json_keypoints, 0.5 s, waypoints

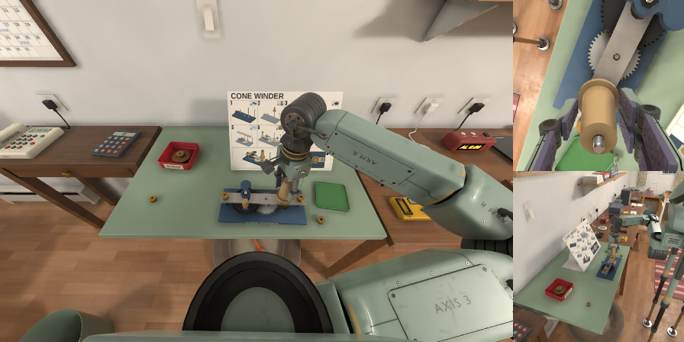R 536 -85 116, 0 0 -100, 92 39 0, 47. Base. Head 1 49. Camera 234 1 542, 66 1 -75, 1 -100 0
{"arm": {"points": [536.2, -85.5, 236.3, 505.3, -98.3, 116.3, 567.0, -71.9, 116.4]}, "base": [0.0, 0.0, 0.000], "head": [0.015, 0.854]}

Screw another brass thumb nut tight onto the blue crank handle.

{"arm": {"points": [536.3, -85.5, 260.3, 504.0, -98.9, 140.3, 568.4, -71.4, 140.4]}, "head": [0.013, 0.854]}
